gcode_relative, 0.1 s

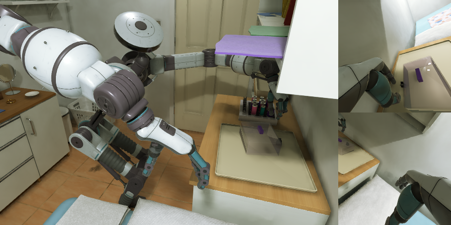R 472 -684 290, 0 0 -100, 100 0 0, 119, tips 21 -14 152, 30 130 154, 6 130 155. L 878 20 147, 3 -7 -100, -47 88 -7, 17, tips 21 -32 153, 23 -85 155, 9 -54 93. Base. Camera 551 -1133 701, -18 87 -45, 98 20 0

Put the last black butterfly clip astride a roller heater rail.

T2 G91 G1 X8.3 Y-16.7 Z-3.5 A1.1 B0.6 C-4.1 S17.1
